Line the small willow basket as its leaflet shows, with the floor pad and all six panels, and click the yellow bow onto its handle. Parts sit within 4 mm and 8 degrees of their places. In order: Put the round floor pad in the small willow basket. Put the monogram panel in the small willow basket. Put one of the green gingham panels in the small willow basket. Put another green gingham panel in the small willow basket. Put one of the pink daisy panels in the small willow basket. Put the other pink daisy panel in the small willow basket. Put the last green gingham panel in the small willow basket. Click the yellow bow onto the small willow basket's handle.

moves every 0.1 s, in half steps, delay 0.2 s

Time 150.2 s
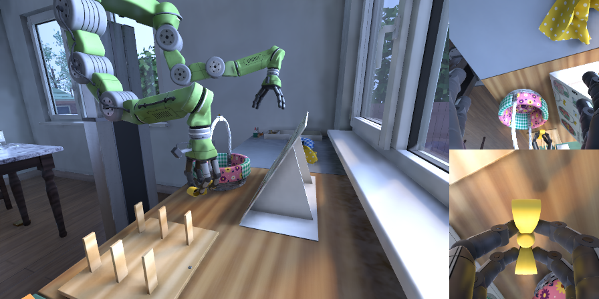C514 R483560395501600499427501569011t518489645i518517645m482516645r482487645e413503428 L554513519483597480575500434126t518574647i518426647m482426647r482574647e489465528

R540414548499492502500
R541416552500492500500
R537418557502490501500
R533418560502488501500
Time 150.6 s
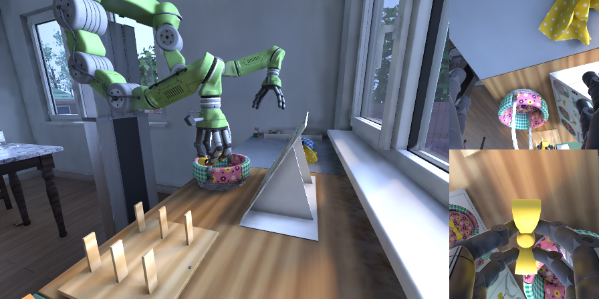C514 R492541405500600499424501565011t518489645i518517645m482516645r482487645e421496430 L554514519483597480575500434126t518574647i518426647m482426647r482574647e489465528

R532420564502486501500
R525422567502484501500
R519424571500482500500
R508428577500480500500
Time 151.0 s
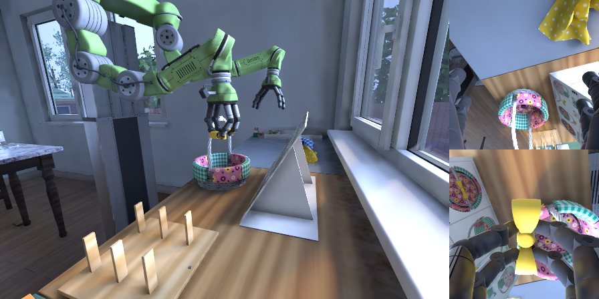C514 R499524418500600500418500557011t518489645i518517645m482516645r482487645e428485433 L554513519483597480575500434126t518574647i518426647m482426647r482574647e489465528

R496436581502478501500
R482452584502478501500
R472470581500480500500
R468488569502484501500
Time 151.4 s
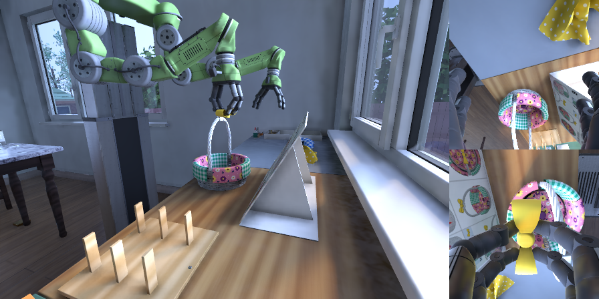C514 R501510435500600499410500544011t518489645i518517645m482516645r482487645e428475440 L554514519483597480575500434126t518574647i518426647m482426647r482574647e488464528

R472498551502490501500
R482502527502494501500
R492502509
hold
